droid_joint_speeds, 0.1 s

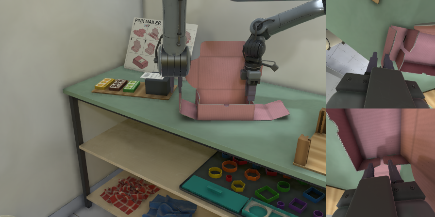R joints 49 21 -93 77 -62 -32 51, 383 -88 81, 0 0 -100, 100 -3 0, 42. L joints -6 1 -2 95 -13 -89 12, 393 225 115, 0 1 -100, -4 -100 -1, 21. Torso joints 657. Base. Camera -955 296 686, 90 -1 -44, -2 -100 -2

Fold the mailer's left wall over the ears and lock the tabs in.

[0.00, 0.00, 0.00, 0.00, 0.00, 0.00, 0.00, 0.54, 0.05, -0.03, -0.46, 0.04, 0.15, -0.09, 0.31, 0.35, 0.000, 0.000, 0.000, 0.00]
